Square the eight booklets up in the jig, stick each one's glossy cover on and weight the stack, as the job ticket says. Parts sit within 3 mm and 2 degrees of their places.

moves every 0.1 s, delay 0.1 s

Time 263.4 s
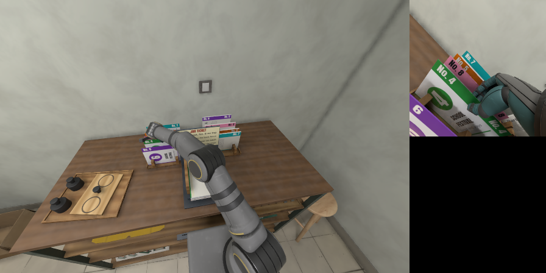C543 R440635395498599514483486598011t513527604i518552606m503551605e503578309

Rt500505500i500494500m500495500
Rt500504500i500494500m500495500
Rt500504500m500496500
R501498500t500502500i500498499m500499500
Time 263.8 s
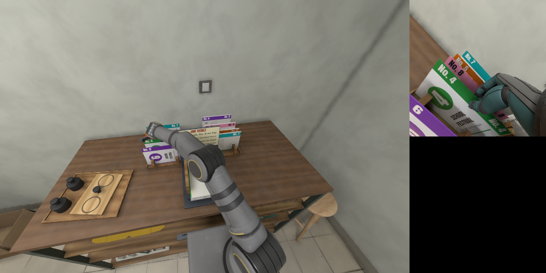C543 R440635395498599514483486598000t513532605i518545606m503545605e503578309

R501490501t502516493i499489495m501496497
R501479501t504530483i498480489m501491494
R501466501t506537474i497474484m501487491
R502458500t506535476
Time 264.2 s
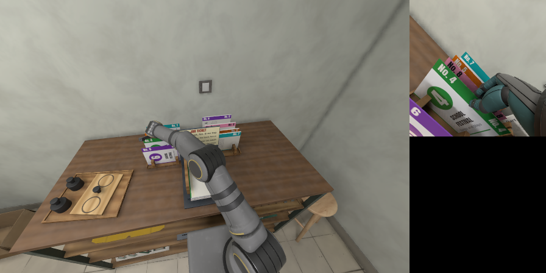C543 R440633395498599514483486598000t513535604i518543605m504544605e504577309

R506457500m501486492
R513460499499501500500i497473484
R528463499498503500500
R545465500496505500500
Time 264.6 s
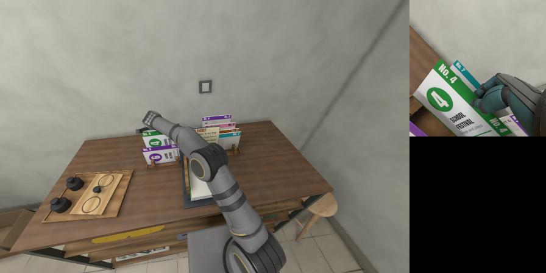C543 R441620395498599514483486598000t513536603i518543605m503543605e505575308

R563466501495507499500
R575468502494508499500
R582470503494509499500
R585472504493509500500
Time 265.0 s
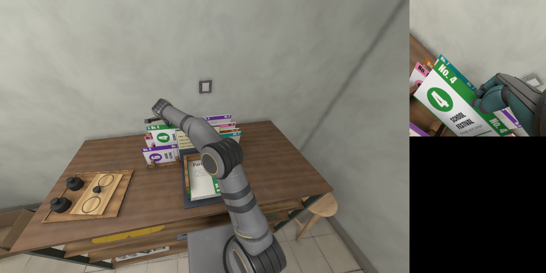C543 R458610395499600510490490599000t513536603i518542605m502543605e515566305

R587473507493510500500
R587474509493510500500
R587475511493511500500
R587477512493512500500
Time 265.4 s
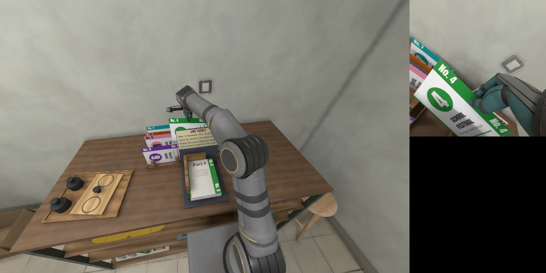C543 R485601397499600503500497600000t513536603i518542605m502543605e526559300

R588479512492513500500
R589482510492514501500
R590488506490515501500
R590493500489517502500e526509513
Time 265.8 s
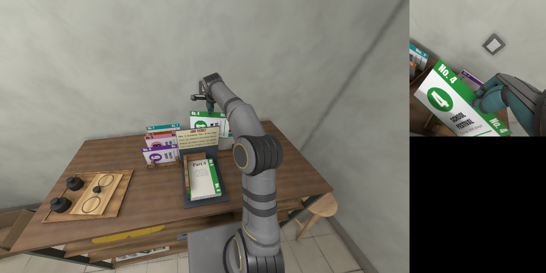C543 R512594400499600495514506599000t513536603i518542605m502543605e533559302

R589501492487519503500
R586508485486521504500
R578515477485521506500
R568521471484521507500
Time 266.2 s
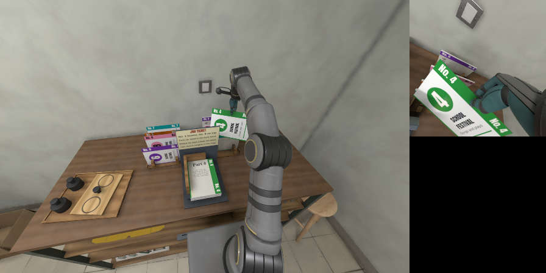C543 R535594397493598482532519593000t513536603i518542605m502543605e536562305

R554527466483521509500
R541531462482521510500
R527536458481521513500
R514539455480521515500
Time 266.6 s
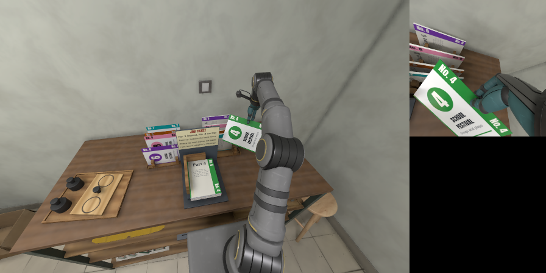C543 R554602387479592468550538578000t513536603i518542605m502543605e543563304

R502541454480521516500
R492542455481521517500
R482541456482520519500
R474542458483520520500
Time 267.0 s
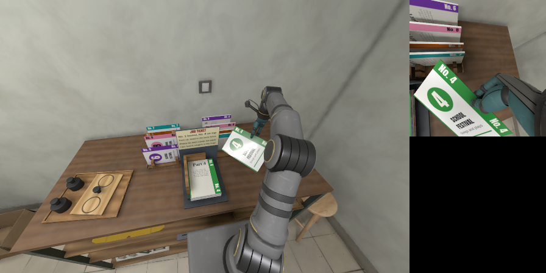C543 R556614373455579458556562555000t513536603i518542605m502543605e546560300

R468541460484520521500
R464541462485520522500
R461541464487521523500t505534477i497473482
R459541466488521523500
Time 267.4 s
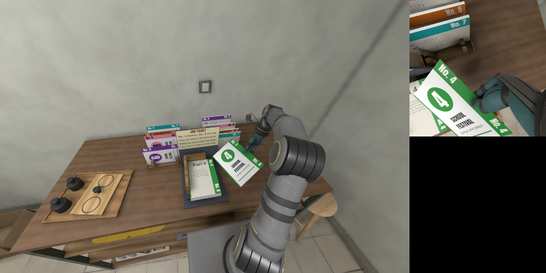C543 R546627359430558458549582530000t513536603i518542605m502543605e547558296

R458541469490521523500
R457541472491520523500
R460538476493519522500e513505500
R464534480495518520500
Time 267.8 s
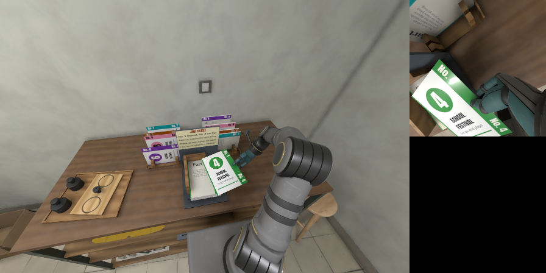C543 R532639350410533471531595510000t512536603i518542605m502543605e548558294

R471526486497514516500
R478519490498510511500
R487511495499506506500
hold
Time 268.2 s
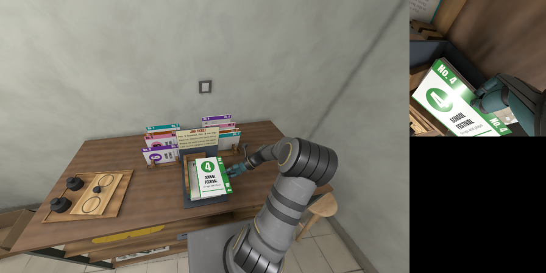C543 R526648346402513486513599502000t512536603i518542605m502543605e557559296

R498502499
hold
hold
R498502505500500498500
